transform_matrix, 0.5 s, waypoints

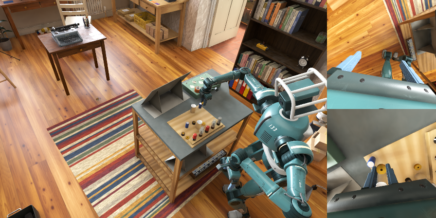R 397 -441 98, 0 0 -100, -44 90 0, 25. L 367 271 208, 0 0 -100, 0 -100 0, 110. Base. Camera 770 847 1282, -3 -71 -70, -100 -1 5
right matrix: -0.900 -0.436 0.002 0.397 -0.436 0.900 0.004 -0.441 -0.003 0.003 -1.000 0.098; gripper: 0.025
left matrix: 1.000 -0.001 -0.003 0.367 -0.001 -1.000 0.004 0.271 -0.003 -0.004 -1.000 0.208; gripper: 0.110
base: 0.000 0.000 0.000

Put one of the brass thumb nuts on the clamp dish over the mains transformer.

right matrix: -0.490 -0.871 0.006 0.369 -0.871 0.490 0.004 -0.557 -0.007 -0.003 -1.000 0.124; gripper: 0.021
left matrix: 1.000 -0.001 -0.004 0.367 -0.001 -1.000 0.005 0.271 -0.004 -0.005 -1.000 0.208
